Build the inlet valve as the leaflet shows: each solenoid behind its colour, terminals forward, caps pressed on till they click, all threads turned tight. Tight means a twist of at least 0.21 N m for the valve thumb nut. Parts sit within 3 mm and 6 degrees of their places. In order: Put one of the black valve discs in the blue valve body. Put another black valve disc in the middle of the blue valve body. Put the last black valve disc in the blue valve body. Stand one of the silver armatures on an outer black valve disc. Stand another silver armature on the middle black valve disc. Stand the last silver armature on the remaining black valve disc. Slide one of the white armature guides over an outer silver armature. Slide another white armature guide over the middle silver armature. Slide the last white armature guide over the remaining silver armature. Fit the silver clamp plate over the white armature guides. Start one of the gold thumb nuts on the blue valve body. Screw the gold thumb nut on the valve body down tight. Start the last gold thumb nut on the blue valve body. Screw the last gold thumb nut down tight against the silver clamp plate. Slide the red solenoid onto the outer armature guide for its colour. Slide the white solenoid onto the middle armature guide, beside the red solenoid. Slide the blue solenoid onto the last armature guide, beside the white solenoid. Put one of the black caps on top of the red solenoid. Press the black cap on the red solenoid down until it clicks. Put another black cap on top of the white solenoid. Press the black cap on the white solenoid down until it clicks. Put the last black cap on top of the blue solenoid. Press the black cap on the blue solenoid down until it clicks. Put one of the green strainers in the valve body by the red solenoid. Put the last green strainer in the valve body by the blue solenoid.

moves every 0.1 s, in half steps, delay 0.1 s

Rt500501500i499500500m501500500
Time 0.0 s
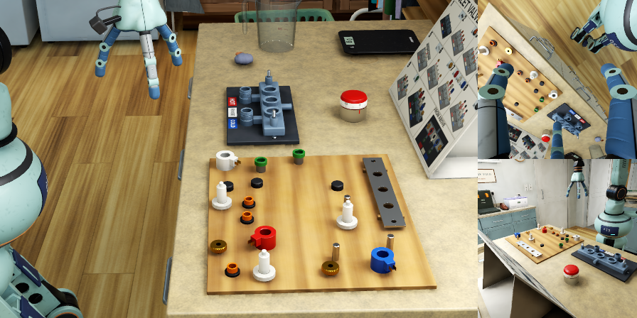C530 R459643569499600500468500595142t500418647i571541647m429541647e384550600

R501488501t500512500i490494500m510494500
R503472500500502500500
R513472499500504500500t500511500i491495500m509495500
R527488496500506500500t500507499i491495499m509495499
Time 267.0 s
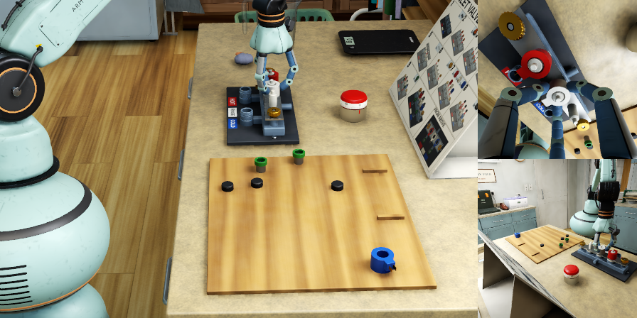C530 R519692662500600500550500413032t500477646i522513646m479512646e455591616

hold
Rt500512495i482491491m517492492
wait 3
Rt500506498i491495497m509496497
Rt500500499i499500500m501500500
Rt500498500i502501500m498501500
Rt500496500i503502500m497502500
Rt500491500i507504500m493504500
R500498503m493504500
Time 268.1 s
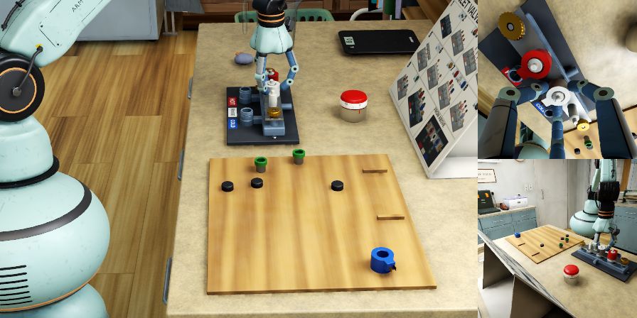C530 R519692662500600500550500413037t500475646i524514647m477514646e455591616

R500486500i504502500m496502500
R500472500
R500466500
R500468500
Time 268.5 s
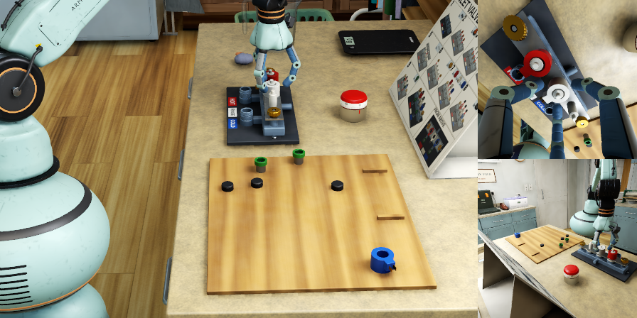C530 R519689662500600500550500413051t500467646i529517647m471517647e455590616

R500480500
hold
hold
hold
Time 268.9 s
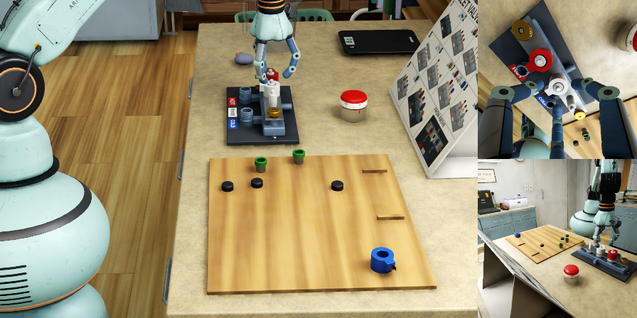C530 R519684662500600500550500413051t500467646i529517647m471517647e454588615

R501482493t500494500i505503500m495503500
R504462482500502500500
R513456453500508500500
R521464422500516500500
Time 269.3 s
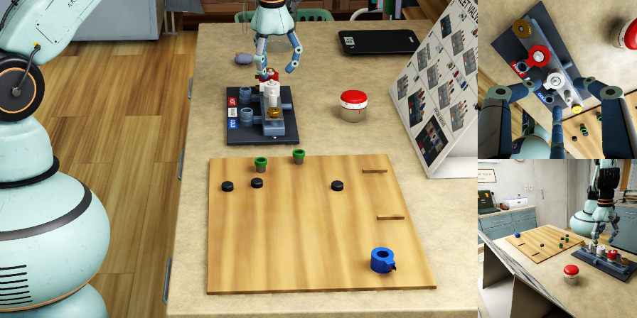C530 R520679659500600500549500413060t500462646i533519647m467519647e453586613

R528478398500528500500
R531494387500540500500
R534502381500548500500
R532504380499554501500
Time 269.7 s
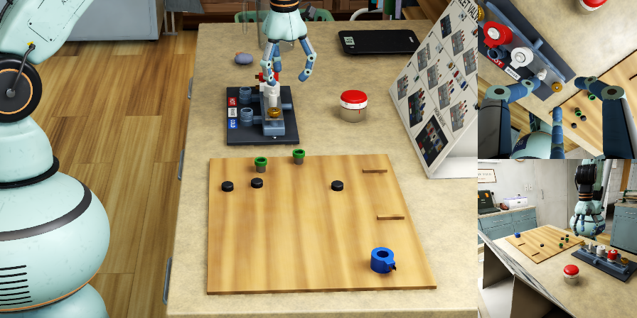C530 R526676637500600501526500404062t500461646i534520647m466520647e453579603

R532506380499558501500
R534504381500558500500
R534504381500558500500
R532506383499558501500
